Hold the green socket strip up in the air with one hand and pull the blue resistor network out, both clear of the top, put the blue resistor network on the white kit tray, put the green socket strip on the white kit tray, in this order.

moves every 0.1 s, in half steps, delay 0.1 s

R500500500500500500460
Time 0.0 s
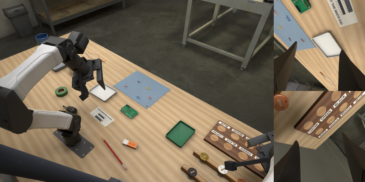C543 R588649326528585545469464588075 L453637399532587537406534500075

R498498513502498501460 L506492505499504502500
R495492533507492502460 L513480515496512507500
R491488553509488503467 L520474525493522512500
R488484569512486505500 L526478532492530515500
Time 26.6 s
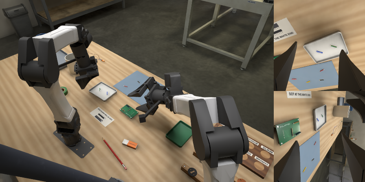C543 R490650394426542553459410514075 L429651423514599506476498597075

L499514498
L500502500
hold
hold
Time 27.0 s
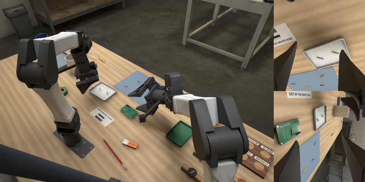C543 R490650394426542553459410514075 L429654423514599507476497597075

hold
hold
hold
hold
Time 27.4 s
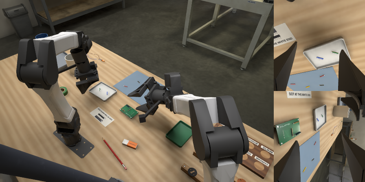C543 R490650394426542553459410514075 L429654422514599506476497597075

hold
hold
hold
hold
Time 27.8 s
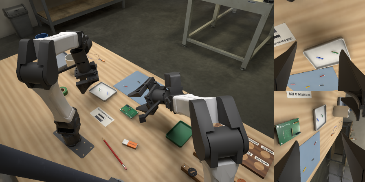C543 R490650394426542553459410514075 L429654422514599506476497597075

done
